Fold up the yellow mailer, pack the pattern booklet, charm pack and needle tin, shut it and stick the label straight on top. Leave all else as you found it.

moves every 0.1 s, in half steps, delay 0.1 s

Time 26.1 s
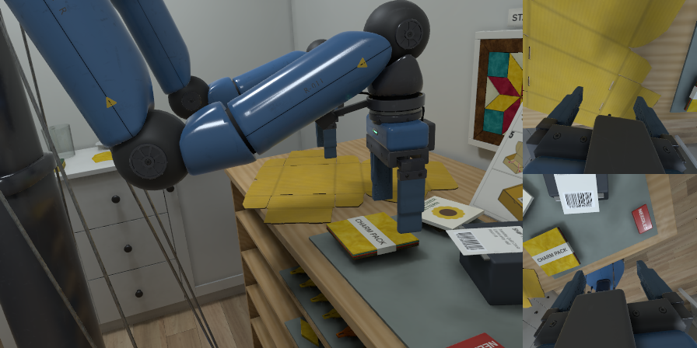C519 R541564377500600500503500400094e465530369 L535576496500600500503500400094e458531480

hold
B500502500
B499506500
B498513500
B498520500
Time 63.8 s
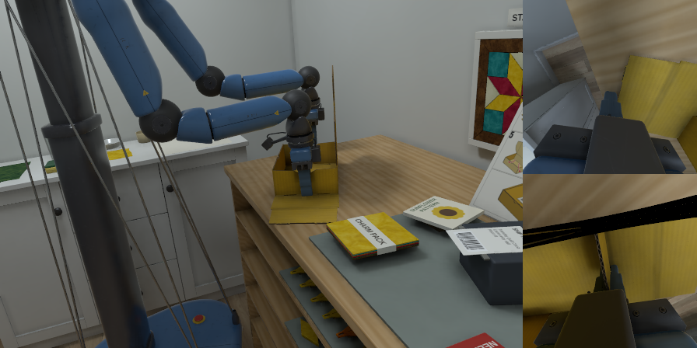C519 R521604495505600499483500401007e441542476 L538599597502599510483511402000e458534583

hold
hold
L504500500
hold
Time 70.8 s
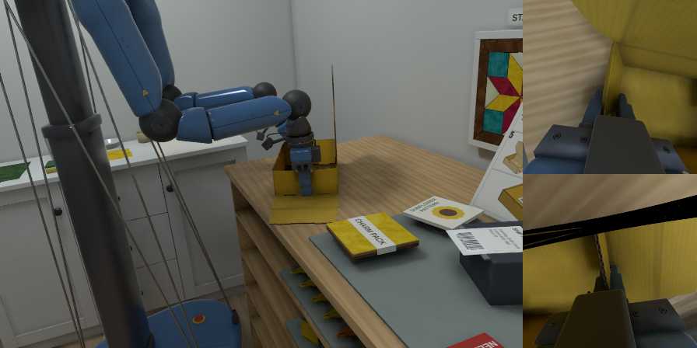C519 R521604495505600499484500401007e442542476 L531597551552585490482499402029e424544577

hold
hold
hold
hold
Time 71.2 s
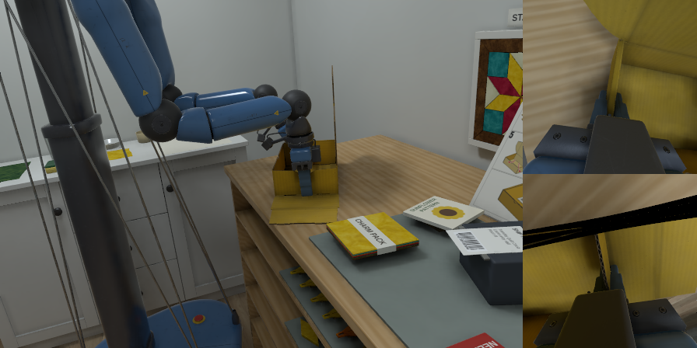C519 R521604495505600499484500401007e441542476 L531597553552585490483499401014e424544577

hold
hold
L506506498
hold
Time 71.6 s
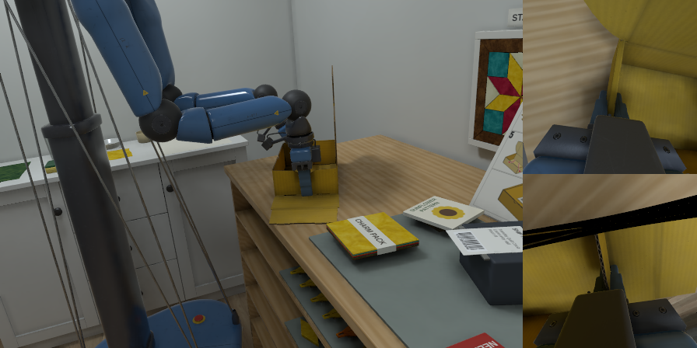C519 R521604495505600499484500401007e441542476 L531597553552585491483500401013e424544577

hold
hold
hold
hold
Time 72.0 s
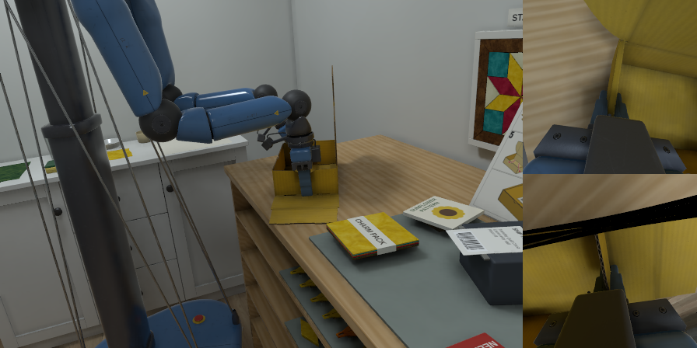C519 R521604495505600499484500401007e441542476 L531597553552585491483500401013e424544577

L506514498500502500507
L506524496
L506532498
L506542498500500502500
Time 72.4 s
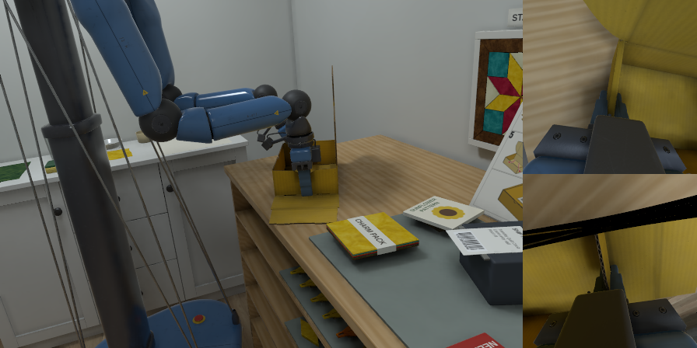C519 R521604495505600499484500401007e442542476 L531597553553584491483500402013e424544577

L506546498500500502507
L504546498
hold
L504540498
